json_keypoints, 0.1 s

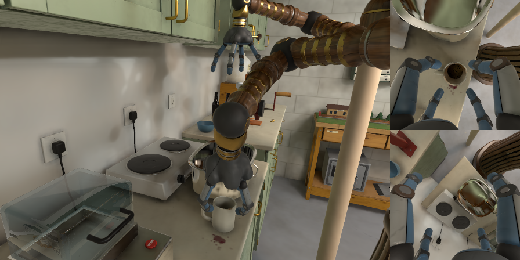R 596 -325 455, 0 0 -100, 0 100 0, 195, tips 0 -110 179, 109 0 179, 0 109 179, -109 0 179. L 482 174 117, 9 -36 -93, -51 -82 27, 95, tips 0 57 179, 57 0 179, 0 -57 179, -57 0 179. Camera 329 789 516, 37 -88 -30, -92 -39 2
{"right": {"points": [595.9, -325.1, 574.9, 595.6, -432.7, 454.7, 595.8, -217.3, 455.0], "thumb": [0.0, -109.6, 178.9], "index": [109.4, 0.0, 179.0], "middle": [0.0, 109.4, 179.0], "ring": [-109.4, 0.0, 179.0]}, "left": {"points": [470.2, 217.3, 228.4, 452.1, 126.9, 132.4, 511.2, 220.8, 101.8], "thumb": [0.0, 57.5, 179.0], "index": [57.3, 0.0, 179.0], "middle": [0.0, -57.3, 179.0], "ring": [-57.2, 0.0, 179.0]}}

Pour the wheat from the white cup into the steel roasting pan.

{"right": {"points": [596.0, -325.0, 574.8, 595.7, -432.7, 454.7, 595.9, -217.3, 454.8]}, "left": {"points": [470.9, 213.4, 195.5, 452.9, 123.4, 99.3, 511.7, 216.9, 69.0], "thumb": [0.0, 56.0, 179.0], "index": [56.0, 0.0, 179.0], "middle": [0.0, -56.0, 179.0], "ring": [-55.9, 0.0, 179.0]}}
